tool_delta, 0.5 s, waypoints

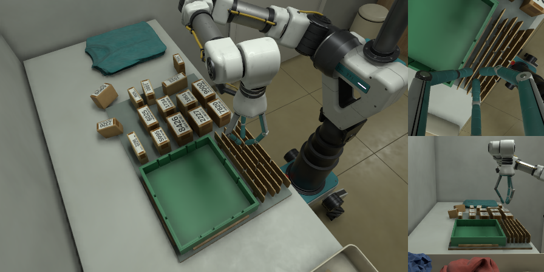R 107 663 452, 0 100 0, 86 0 50, 14, tips 0 -13 199, 11 7 200, -11 7 200. Base. Camera 875, -1 82 57, 100 1 0

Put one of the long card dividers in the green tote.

R508505643501500500499t500500500i500500500m500500500 B500500500
